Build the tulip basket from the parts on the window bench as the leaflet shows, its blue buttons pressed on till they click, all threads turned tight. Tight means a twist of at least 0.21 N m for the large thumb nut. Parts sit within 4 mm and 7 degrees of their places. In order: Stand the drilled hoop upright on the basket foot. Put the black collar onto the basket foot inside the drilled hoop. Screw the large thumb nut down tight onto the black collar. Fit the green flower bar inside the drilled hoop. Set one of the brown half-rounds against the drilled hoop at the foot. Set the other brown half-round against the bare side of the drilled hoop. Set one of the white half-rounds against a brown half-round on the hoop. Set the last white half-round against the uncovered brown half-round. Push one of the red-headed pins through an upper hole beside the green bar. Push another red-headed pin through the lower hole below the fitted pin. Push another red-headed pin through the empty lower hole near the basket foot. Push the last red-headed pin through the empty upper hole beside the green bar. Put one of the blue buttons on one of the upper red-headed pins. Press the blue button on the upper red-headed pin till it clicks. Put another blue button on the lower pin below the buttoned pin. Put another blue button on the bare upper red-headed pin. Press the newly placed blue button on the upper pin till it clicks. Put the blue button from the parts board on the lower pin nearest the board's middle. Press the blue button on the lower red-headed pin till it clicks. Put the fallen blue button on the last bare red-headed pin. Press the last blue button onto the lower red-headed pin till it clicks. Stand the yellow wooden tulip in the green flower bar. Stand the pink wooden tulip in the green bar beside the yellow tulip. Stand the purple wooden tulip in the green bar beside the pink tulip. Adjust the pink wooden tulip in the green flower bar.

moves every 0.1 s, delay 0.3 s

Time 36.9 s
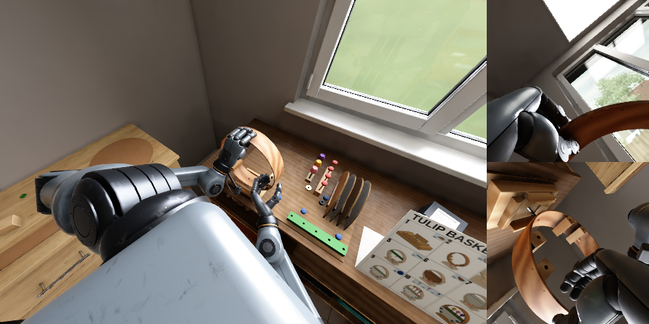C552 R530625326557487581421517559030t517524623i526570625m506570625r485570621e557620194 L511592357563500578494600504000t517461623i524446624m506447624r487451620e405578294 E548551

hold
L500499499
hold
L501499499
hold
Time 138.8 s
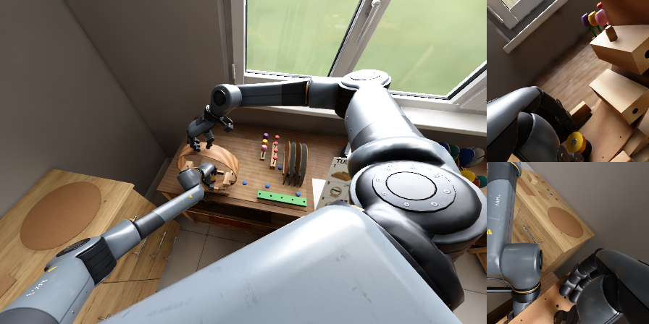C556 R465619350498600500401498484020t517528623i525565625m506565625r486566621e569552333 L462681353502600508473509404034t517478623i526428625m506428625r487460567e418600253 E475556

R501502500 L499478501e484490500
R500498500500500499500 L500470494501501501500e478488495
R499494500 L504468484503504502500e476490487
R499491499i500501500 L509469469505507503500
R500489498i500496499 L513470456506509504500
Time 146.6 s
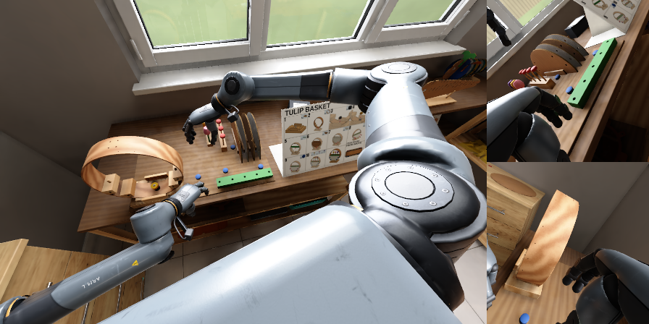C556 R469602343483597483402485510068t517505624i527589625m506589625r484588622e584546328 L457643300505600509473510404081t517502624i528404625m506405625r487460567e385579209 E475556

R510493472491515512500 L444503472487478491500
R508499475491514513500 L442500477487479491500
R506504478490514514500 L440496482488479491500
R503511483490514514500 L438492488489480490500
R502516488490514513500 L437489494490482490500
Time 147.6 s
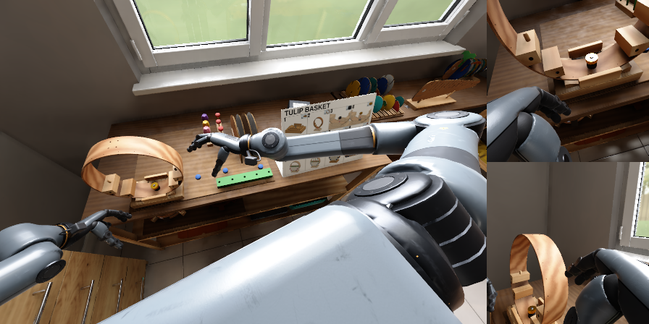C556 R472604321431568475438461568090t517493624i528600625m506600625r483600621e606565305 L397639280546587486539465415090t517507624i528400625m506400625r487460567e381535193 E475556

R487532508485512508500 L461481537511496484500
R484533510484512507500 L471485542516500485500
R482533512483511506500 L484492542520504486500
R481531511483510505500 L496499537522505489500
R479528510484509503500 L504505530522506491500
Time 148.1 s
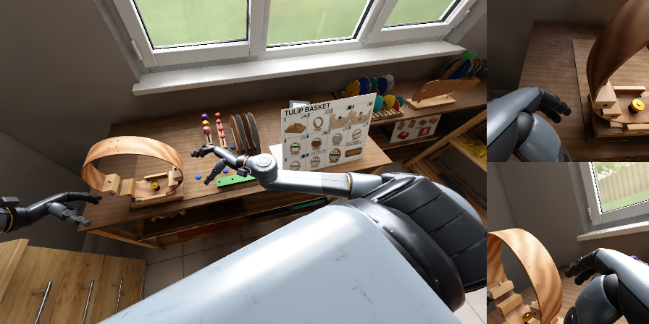C556 R466619325416549478462475589090t517493624i528600625m506600625r483600621e599595288 L375628297569572502537467413090t517507624i528400625m506400625r487460567e379544201 E475556

R478523507487507502500 L509509521520505493500
R479518503491504501500 L511510515515504495500e508536508
R484511501495502500500 L508507508509503498500e507526504
R493504500 L504504503504501499500
R499501500500501500500
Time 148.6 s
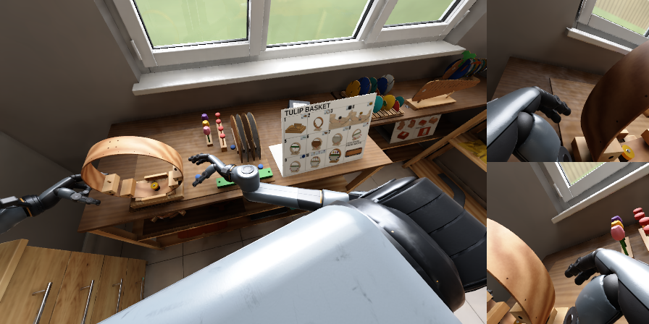C556 R455633329410538478476499597090t517493624i528600625m506600625r483600621e585606285 L377629313581556518524496403090t517507624i528400625m506400625r487460567e380566209 E475556

R502500500 L501500500
hold
R500499500 L500500500
hold
hold
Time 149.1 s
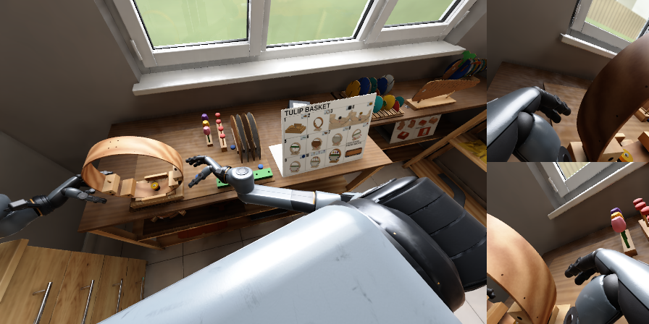C556 R453634330410537479477500597090t517493624i528600625m506600625r483600621e583607285 L378630314582554519523500403090t517507624i528400625m506400625r487460567e381570210 E475556

L499499500
hold
hold
hold
R492503498 L508504501
R484506496 L516508503e504510495
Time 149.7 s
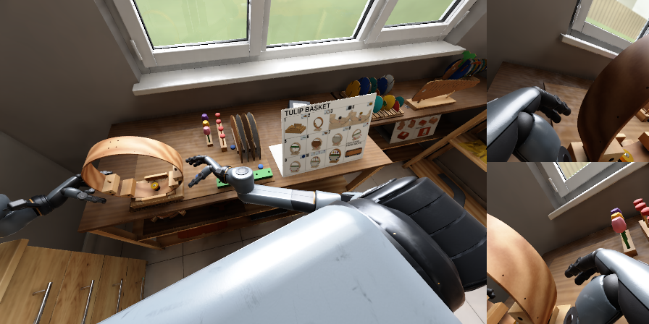C556 R453634330410538479477500597090t517493624i528600625m506600625r483600621e583607285 L378630314582554519523500403090t517507624i528400625m506400625r487460567e381569210 E475556

R481507495 L519511503
R481507495 L518510503501500500500
R481507495 L518510504
R482506496 L518509503
R489503497 L511506502
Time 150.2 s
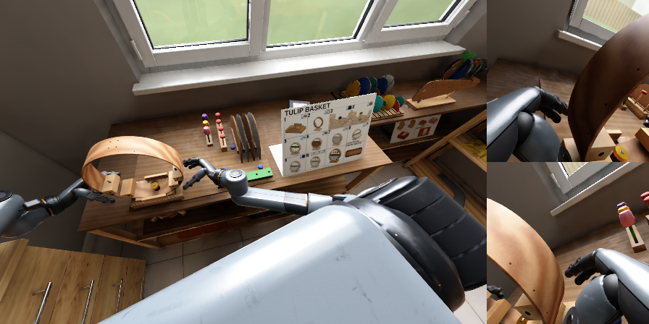C556 R445637328410537479477500597090t517493624i528600625m506600625r483600621e576611284 L385634316582554519523500403090t517507624i528400625m506400625r487460567e383573208 E475556

hold
R500500500
L500499500
hold
hold
R500500501
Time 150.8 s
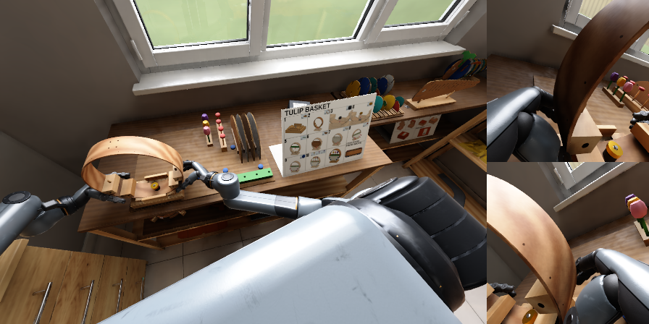C556 R440639327410537479477500597090t517493624i528600625m506600625r483600621e571613283 L390637317582554519523500403090t517507624i528400625m506400625r487460567e383575208 E475556

R500500503
R500500504 L500500501
R499500504
hold
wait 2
Rt501501500
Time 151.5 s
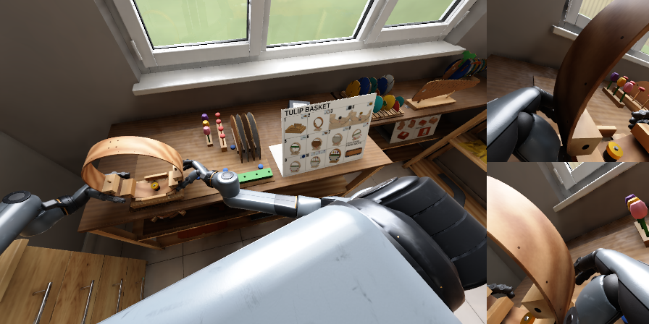C556 R440639328410538479477500597091t516493624i528600625m506600625r483600621e570613284 L390637317582554519523500403090t517507624i528400625m506400625r487460567e383575208 E475556

hold
Rt501502500
hold
Rt499500500
Rt500499500
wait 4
R500499499
hold
hold
hold
R500500501
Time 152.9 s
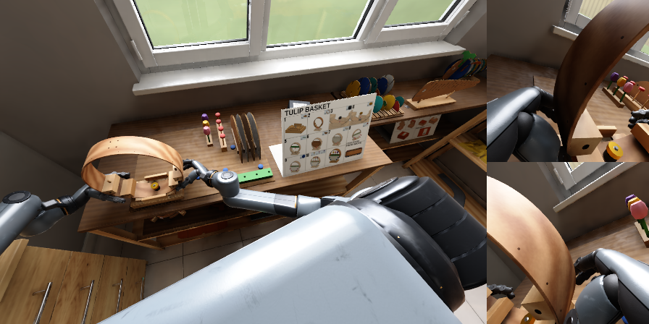C556 R440638328410538479477500597090t517493623i528600625m506600625r483600621e570613284 L390637317582554519523500403090t517507624i528400625m506400625r487460567e383575208 E475556

L500500501
R500500501
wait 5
Rt499501501
hold
Lt501499500
hold
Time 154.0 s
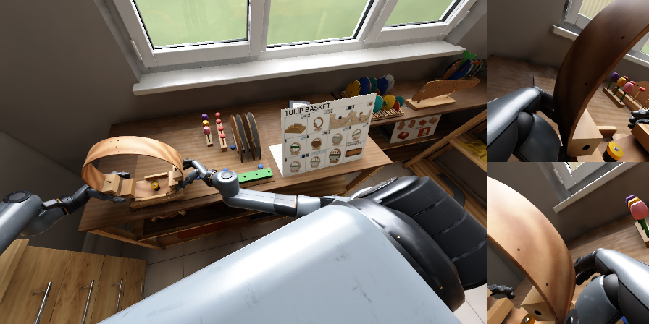C556 R440638328410538479477500597091t517493623i528600625m506600625r483600621e570613284 L390637317582554520523500403090t517507624i528400625m506400625r487460567e383575209 E475556

Rt501503501
hold
R499500501 L500500501t500501500
Rt501501500
R500500501
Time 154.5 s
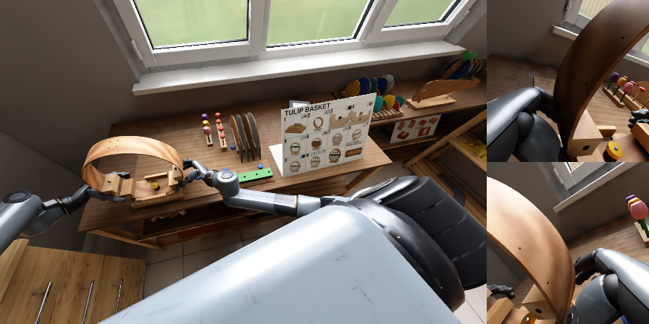C556 R440638328410538479477500597090t516494624i528600625m506600625r483600621e570613284 L390637317582554519523500403089t517506623i528400625m506400625r487460567e383575209 E475556

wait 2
Lt499499501
hold
Lt500498501
hold
Rt500499500 Lt500497501
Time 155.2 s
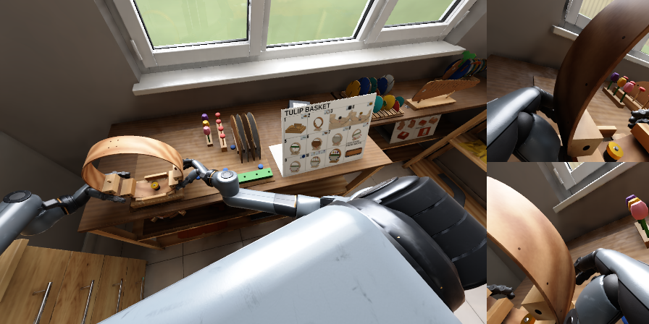C556 R439638329410538479477500597089t517494624i528600625m506600625r483600621e570613284 L390637317582554519523500403092t516508623i528400625m506400625r487460567e383575209 E475556

hold
Lt500498500
R500500501
Rt500501500
R500500501
Rt500502500 Lt501501500
hold
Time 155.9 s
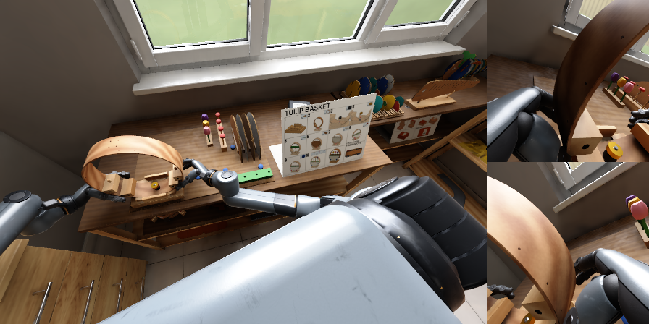C556 R439638329410537479477500597091t517493623i528600625m506600625r483600621e570613285 L390637317582554520523500403088t516505624i528400625m506400625r487460567e383575209 E475556

Lt500501500
R499500500 Lt500501500
hold
R500500500
Rt501500501
L500500500
Lt500499500
hold
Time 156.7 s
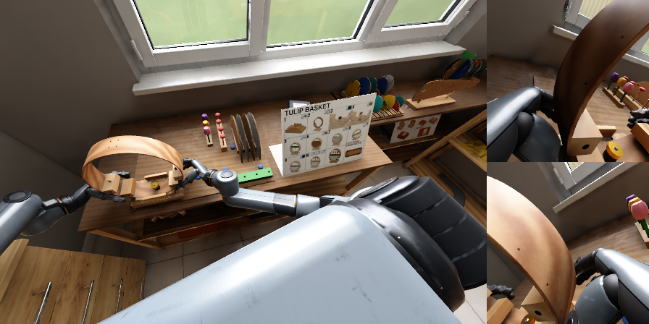C556 R439638329410538479477500597090t517494623i528600625m506600625r483600621e570613285 L390637317582554519523500403091t517507624i528400625m506400625r487460567e383575209 E475556

R500500501 L500500501
R500500502
hold
Rt500502501
hold
Rt500503501
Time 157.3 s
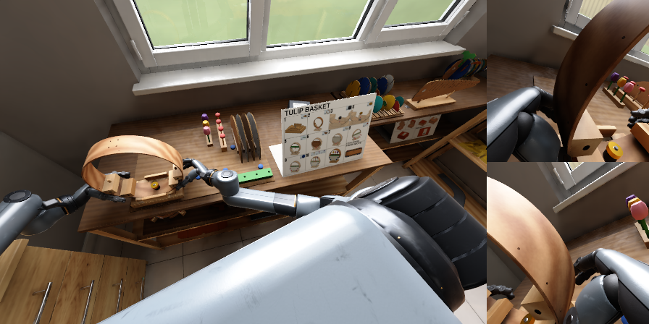C556 R439638329410537479477500597091t517493624i528600625m506600625r483600621e570613285 L390637317582554519523500403090t517507623i528400625m506400625r487460567e383575209 E475556

hold
hold
Rt501502500
hold
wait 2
Rt500499500 L500499501
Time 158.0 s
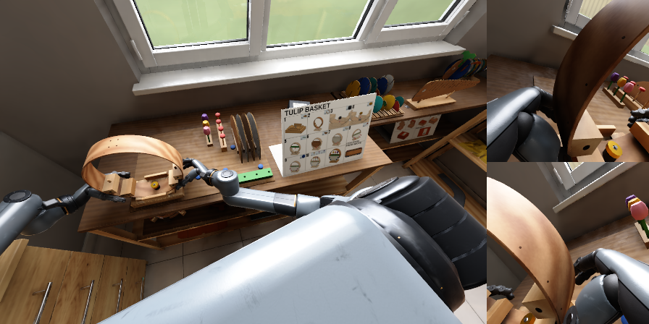C556 R439638329410537479477500597089t517495624i528600625m506600625r483600621e570613285 L390637317582554519523500403090t517506623i528400625m506400625r487460567e383575209 E475556

R500500501t500498500
hold
hold
Rt500501500
hold
hold
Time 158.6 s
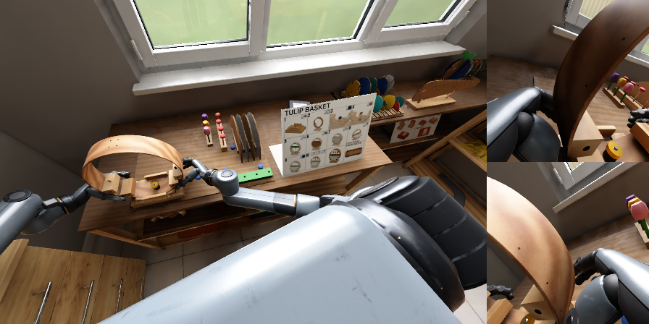C556 R439639330410538479477500597090t517493623i528600625m506600625r483600621e570613285 L390637318582554520523500403090t517507623i528400625m506400625r487460567e383575209 E475556

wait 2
R499500501 L500500501
hold
R500500501
hold
Rt499501501
hold
Rt500502501
Rt500503501
Rt501503501
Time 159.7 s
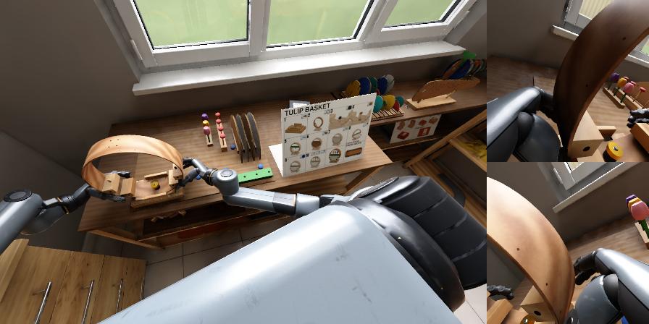C556 R439638330410537479477500597092t516492623i528600625m506600625r483600621e569613285 L390637318582554520523500403090t517507623i528400625m506400625r487460567e383575209 E475556

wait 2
Rt501503500 L500500501t500499501
R499500501
L500500501
R500500501 Lt501498501
Rt500499500
hold
